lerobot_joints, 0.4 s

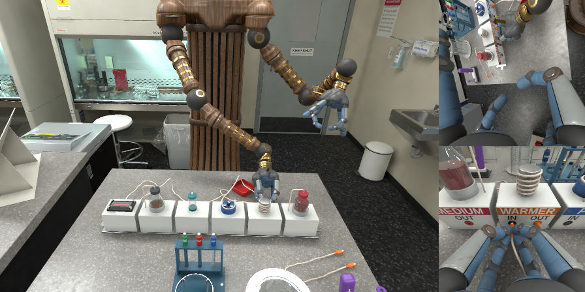R joints -21 55 -100 48 -2 -66 -113, 763 266 47, 87 0 -48, -34 -71 -62, 4, tips 0 -11 179, 11 0 179, 1 13 181, -13 -1 181. L joints 88 42 -60 116 66 -103 37, 585 510 341, 41 -30 -86, -82 -53 -20, 35, tips 0 27 163, 146 0 158, 0 -27 163, -146 0 157. Torso joints 491. Base. Camera 1658 65 812, -88 -2 -47, -3 100 2
{"right_j1.pos": -21.0, "right_j2.pos": 54.6, "right_j3.pos": -99.8, "right_j4.pos": 47.5, "right_j5.pos": -1.8, "right_j6.pos": -66.1, "right_j7.pos": -112.9, "right_grip.pos": 2, "right_thumb_x.pos": 0.0, "right_thumb_y.pos": -10.6, "right_thumb_z.pos": 178.8, "right_index_x.pos": 11.0, "right_index_y.pos": 0.1, "right_index_z.pos": 179.0, "right_middle_x.pos": 0.9, "right_middle_y.pos": 13.3, "right_middle_z.pos": 180.8, "right_ring_x.pos": -12.8, "right_ring_y.pos": -0.9, "right_ring_z.pos": 180.7, "left_j1.pos": 87.5, "left_j2.pos": 41.9, "left_j3.pos": -59.6, "left_j4.pos": 116.0, "left_j5.pos": 66.0, "left_j6.pos": -103.3, "left_j7.pos": 37.4, "left_grip.pos": 18, "left_thumb_x.pos": 0.0, "left_thumb_y.pos": 27.2, "left_thumb_z.pos": 163.2, "left_index_x.pos": 145.7, "left_index_y.pos": 0.0, "left_index_z.pos": 157.6, "left_middle_x.pos": 0.2, "left_middle_y.pos": -27.1, "left_middle_z.pos": 162.9, "left_ring_x.pos": -146.2, "left_ring_y.pos": 0.0, "left_ring_z.pos": 157.4, "t1.pos": 491.2, "forward.pos": 0.0, "left.pos": 0.0, "turn_left.pos": 0.0}

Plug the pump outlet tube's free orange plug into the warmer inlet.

{"right_j1.pos": -21.5, "right_j2.pos": 54.9, "right_j3.pos": -99.5, "right_j4.pos": 45.5, "right_j5.pos": -1.5, "right_j6.pos": -64.5, "right_j7.pos": -113.2, "right_grip.pos": 0, "right_thumb_x.pos": 0.0, "right_thumb_y.pos": 20.8, "right_thumb_z.pos": 155.5, "right_index_x.pos": -33.1, "right_index_y.pos": 0.2, "right_index_z.pos": 141.0, "right_middle_x.pos": -0.2, "right_middle_y.pos": -35.3, "right_middle_z.pos": 139.2, "right_ring_x.pos": 35.4, "right_ring_y.pos": 0.1, "right_ring_z.pos": 139.5, "left_j1.pos": 87.5, "left_j2.pos": 41.9, "left_j3.pos": -59.6, "left_j4.pos": 115.9, "left_j5.pos": 65.9, "left_j6.pos": -103.3, "left_j7.pos": 37.4, "left_grip.pos": 18, "left_thumb_x.pos": 0.0, "left_thumb_y.pos": 27.2, "left_thumb_z.pos": 163.2, "left_index_x.pos": 145.8, "left_index_y.pos": 0.0, "left_index_z.pos": 157.5, "left_middle_x.pos": 0.1, "left_middle_y.pos": -27.7, "left_middle_z.pos": 162.3, "left_ring_x.pos": -146.2, "left_ring_y.pos": 0.0, "left_ring_z.pos": 157.6, "t1.pos": 491.2, "forward.pos": 0.0, "left.pos": 0.0, "turn_left.pos": 0.0}
